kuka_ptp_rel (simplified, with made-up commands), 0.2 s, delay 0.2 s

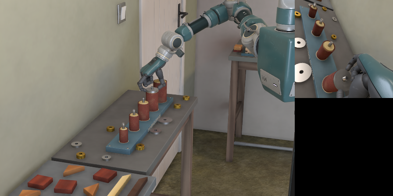R joints 44 108 -63 119 88 -34 7, 396 -417 100, -3 -1 -100, 98 17 -3, 32, tips 15 14 109, 16 78 109, 6 45 63, -10 43 56, -22 41 51. Torso joints 666. Base. Camera 896 1414 752, -24 -91 -34, -97 25 0

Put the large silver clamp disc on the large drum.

PTP_REL {A1 0.81, A2 -0.05, A3 2.15, A4 1.21, A5 1.57, A6 -2.34, A7 -1.83}
GRIP(35.8)
SET_thumb({thumb_x 1.0, thumb_y -0.7, thumb_z -0.2})
SET_index({index_x 1.0, index_y 0.8, index_z 1.2})
SET_middle({middle_x 0.0, middle_y -1.1, middle_z 4.0})
SET_ring({ring_x 0.4, ring_y -0.5, ring_z 2.3})
SET_little({little_x -0.5, little_y -1.0, little_z 2.1})
